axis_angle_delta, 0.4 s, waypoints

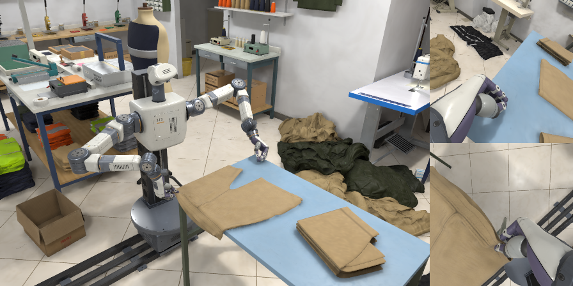R 494 -164 742, -1 83 -56, 26 -54 -80, 0, tips 16 41 126, 23 53 127, 4 49 125, -13 47 122, -28 49 110. L 485 382 747, 48 -66 -59, -66 -71 26, 0, tips 14 -42 123, 22 -52 126, 4 -50 125, -11 -46 118, -20 -48 106. Base. Camera 1723 -795 1725, -73 51 -46, 58 82 0

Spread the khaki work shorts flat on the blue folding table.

right position: 0.2 0.1 -0.1; rotation: -0.54 0.84 0.07 0.2; thumb: 0.4 3.9 -2.1; index: -0.5 -2.4 -1.1; middle: 0.1 -1.0 -0.5; ring: 0.0 0.1 0.0
left position: -0.7 -0.1 2.2; rotation: -0.88 0.43 0.21 1.4; gripper: 1.2; thumb: 0.0 1.5 0.1; index: 0.2 -1.6 0.2; middle: 0.0 -1.0 0.0; ring: -0.2 -2.1 0.4; little: -0.9 -1.8 0.4
base: 0.0 0.0 0.0
